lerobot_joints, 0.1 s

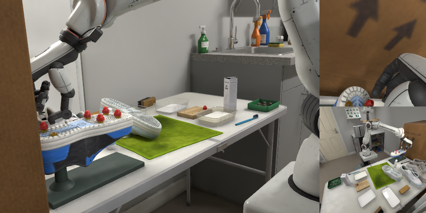R joints -36 16 91 12 47 -51, 549 448 863, 2 2 -100, 48 87 2, 9, tips 25 45 154, 25 88 157, 9 62 104, -14 57 90, -30 55 83. Torso joints 282. Base. Camera -112 767 1072, 66 -71 -24, -74 -67 -3
{"j1.pos": -35.8, "j2.pos": 16.0, "j3.pos": 90.6, "j4.pos": 11.5, "j5.pos": 46.6, "j6.pos": -51.2, "grip.pos": 6, "thumb_x.pos": 24.5, "thumb_y.pos": 44.9, "thumb_z.pos": 154.4, "index_x.pos": 25.2, "index_y.pos": 88.0, "index_z.pos": 156.8, "middle_x.pos": 9.2, "middle_y.pos": 61.9, "middle_z.pos": 104.0, "ring_x.pos": -13.6, "ring_y.pos": 57.2, "ring_z.pos": 90.3, "little_x.pos": -30.4, "little_y.pos": 54.8, "little_z.pos": 82.6, "t1.pos": 282.1, "forward.pos": 0.0, "left.pos": 0.0, "turn_left.pos": 0.0}

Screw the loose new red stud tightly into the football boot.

{"j1.pos": -33.0, "j2.pos": 19.9, "j3.pos": 85.4, "j4.pos": 18.4, "j5.pos": 57.2, "j6.pos": -73.7, "grip.pos": 7, "thumb_x.pos": 24.6, "thumb_y.pos": 45.3, "thumb_z.pos": 154.4, "index_x.pos": 25.5, "index_y.pos": 88.3, "index_z.pos": 156.8, "middle_x.pos": 9.2, "middle_y.pos": 61.9, "middle_z.pos": 105.3, "ring_x.pos": -14.1, "ring_y.pos": 57.2, "ring_z.pos": 93.4, "little_x.pos": -30.1, "little_y.pos": 55.0, "little_z.pos": 83.6, "t1.pos": 282.1, "forward.pos": 0.0, "left.pos": 0.0, "turn_left.pos": 0.0}
